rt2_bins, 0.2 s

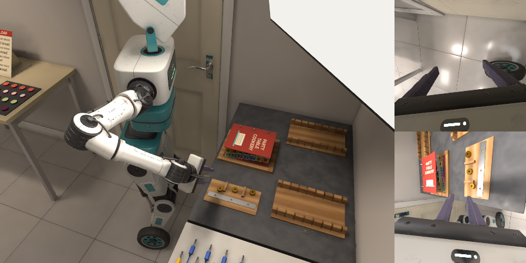R 324 -362 955, 38 58 -72, -31 -65 -69, 36. L -180 325 394, -34 0 -94, 94 3 -34, 128. Base. Camera 359 -1116 1860, -7 74 -67, 100 8 -2

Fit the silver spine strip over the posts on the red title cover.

0 142 126 118 105 142 134 183 128 128 128 128 128 128 0 128 128 128
